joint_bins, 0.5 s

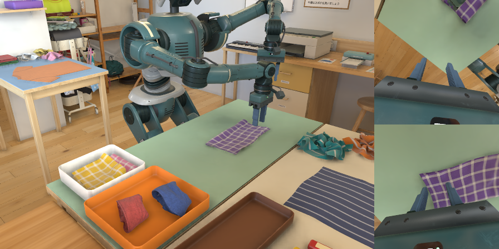R joints 81 4 -93 80 -98 87 73, 445 47 40, -1 -4 -100, 5 -100 4, 45. L joints 129 51 -126 122 109 -75 0, 377 214 169, -1 0 -100, -87 -49 1, 49. Torso joints 291. Base. Camera 1028 -982 565, -62 66 -42, 73 69 -1

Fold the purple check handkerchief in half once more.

128 124 128 125 127 128 133 105 128 128 128 128 128 128 128 115 128 128 128 128
